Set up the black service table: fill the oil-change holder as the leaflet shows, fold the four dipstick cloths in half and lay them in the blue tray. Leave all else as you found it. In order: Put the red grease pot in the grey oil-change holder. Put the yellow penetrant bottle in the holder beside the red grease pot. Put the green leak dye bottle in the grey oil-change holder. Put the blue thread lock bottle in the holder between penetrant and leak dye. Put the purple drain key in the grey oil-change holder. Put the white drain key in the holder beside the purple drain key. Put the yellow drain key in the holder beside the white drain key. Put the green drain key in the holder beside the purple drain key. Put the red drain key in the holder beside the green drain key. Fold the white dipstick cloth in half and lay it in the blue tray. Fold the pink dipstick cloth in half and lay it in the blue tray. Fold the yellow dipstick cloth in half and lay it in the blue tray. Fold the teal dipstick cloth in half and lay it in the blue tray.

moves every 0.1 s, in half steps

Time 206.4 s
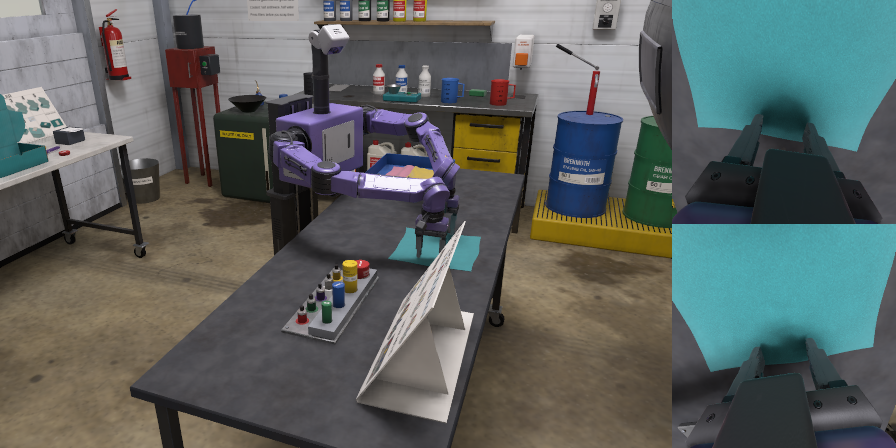C523 R572698640500600501594500465060e491638662 L590698687500600500406500535059e577625768

R500520500 L498522499
R500510500
R500504500
L502500501
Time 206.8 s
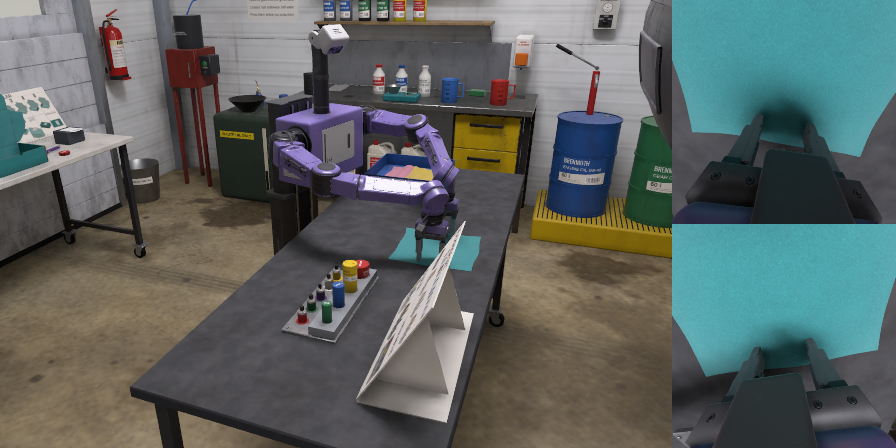C523 R572701640500600500594500465060e491639662 L590701687500600500406500535059e577627767

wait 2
R500500500 L500500500
R500504500 L500504500
R500506500 L500506500
R500508500 L500508500
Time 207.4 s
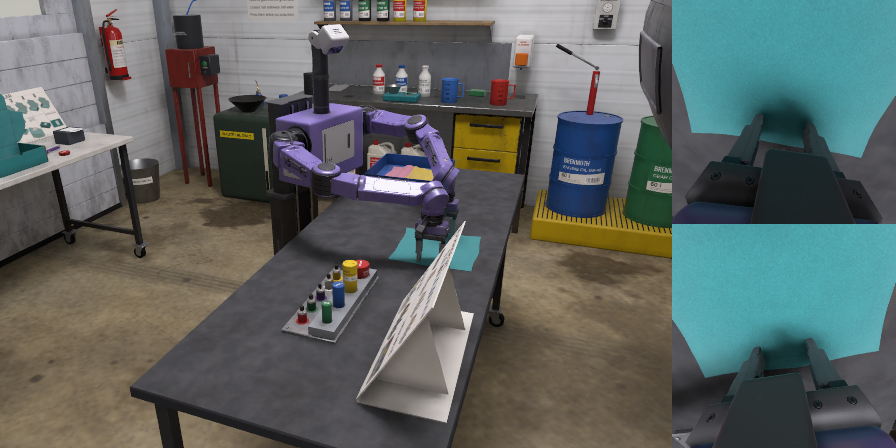C523 R572701640500600500594500465060e491639662 L590701687500600500406500535059e577627767

R500508500 L500508500
hold
R500508500500500500490 L500508500500500500493
R500508500500500500490
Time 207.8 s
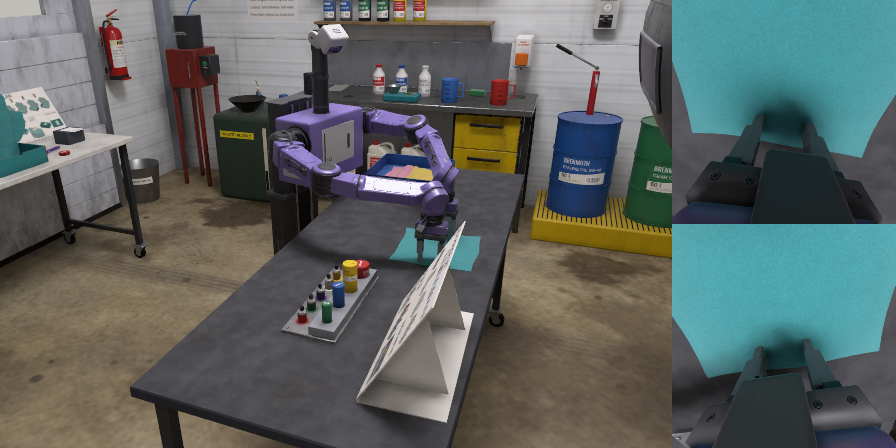C523 R572702640500600500594500465052e491639662 L590702687500600500406500535057e577627767

L500506500
R503506499500500500503
R503506499502500501496 L503508499500500500493
R503508499
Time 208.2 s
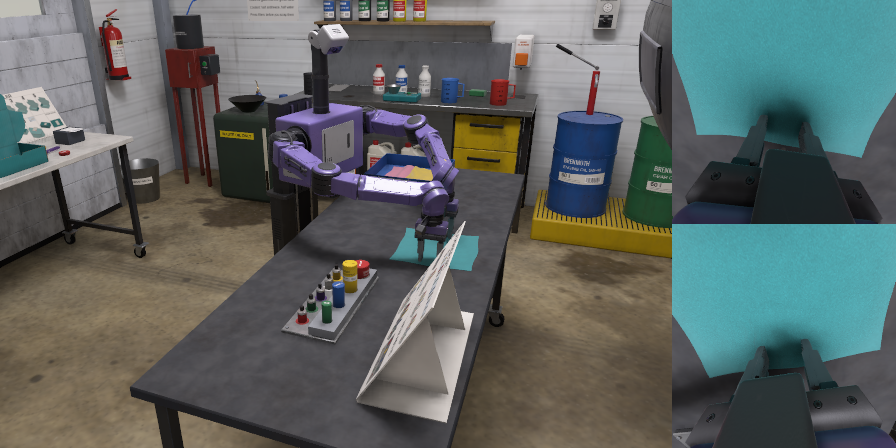C523 R572702640500600500594500465047e491639662 L589702687500600500406500535046e577627767

hold
L502506501
R502506501500500500490 L502506501500500500494
R502508501500500500490
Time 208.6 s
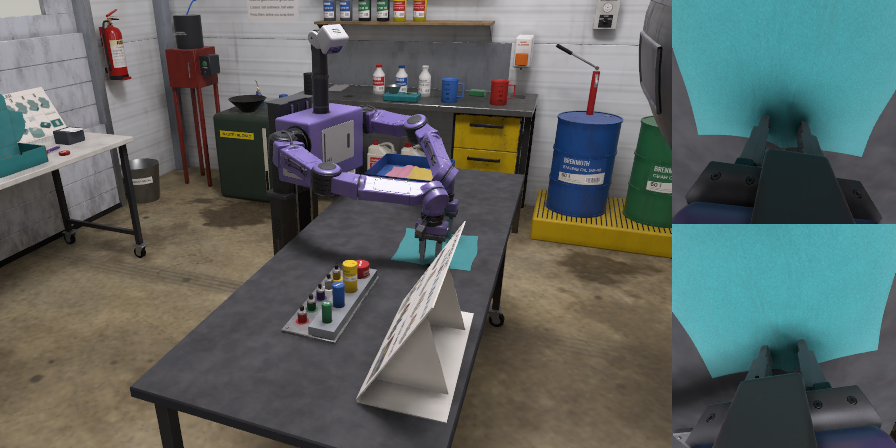C523 R572702640500600500594500465038e492639662 L589702687500600500406500535041e577627767

R500508500500500500504 L503508499
hold
R500506500500500500490 L503506499500500500492
R500508500500500500490
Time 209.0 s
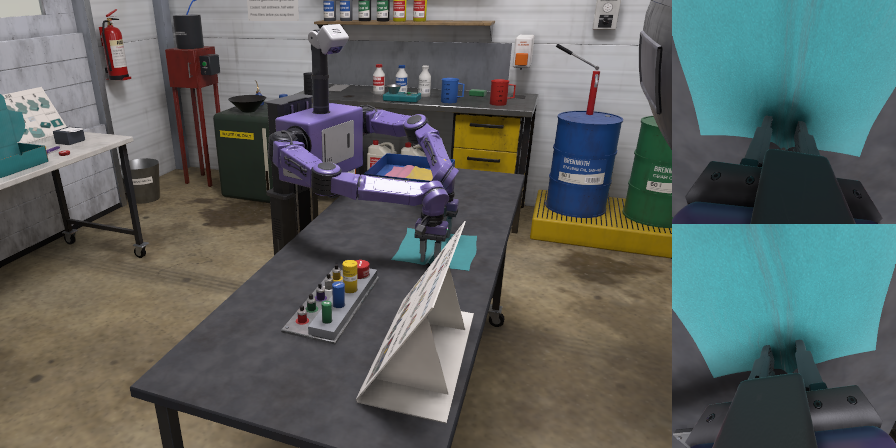C523 R572702640500600499594500465032e491639662 L589702687500600500406500535034e577627767

R503508499500500500503 L503508499
R503508499
R502508501502500501492 L503508499500500500494
L503506499
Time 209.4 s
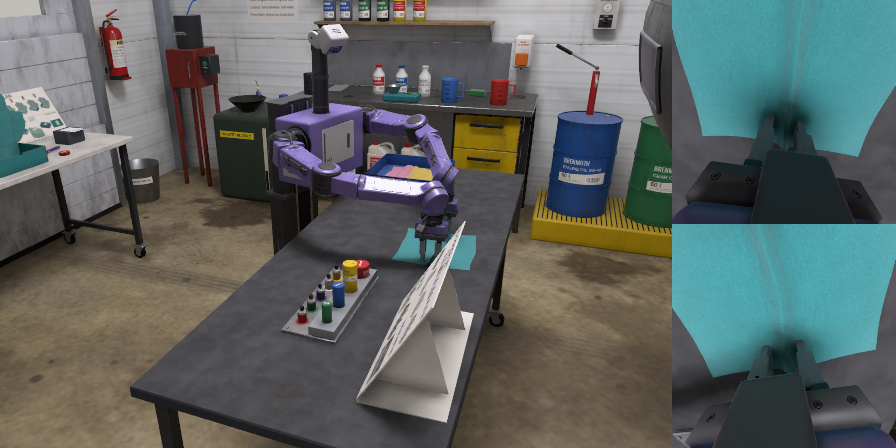C523 R572702640500600499594500465028e492639662 L589702687500600500406501535029e577627767

R502508501503500499491
L503508499
R501508498501500498495 L503508499500500500492
R501508498500500500500
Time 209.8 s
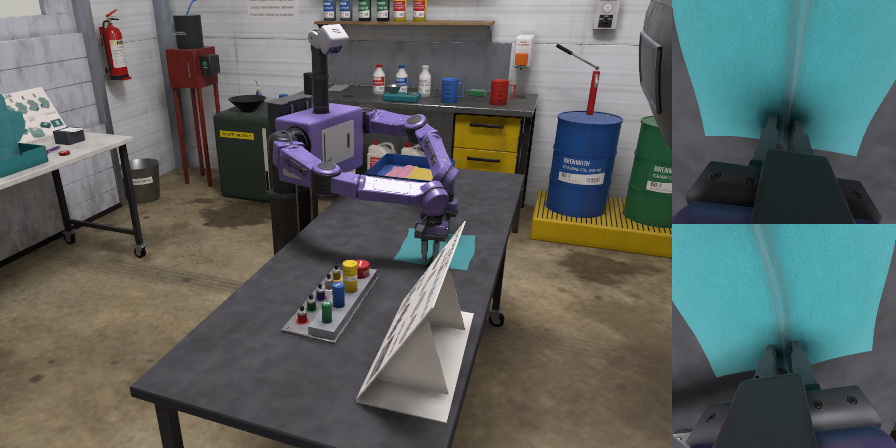C523 R572702640500600500594500465023e491639662 L589702687501600500406501535022e577627767

hold
hold
R503508499500500500492 L503506499500500500494
L503508499
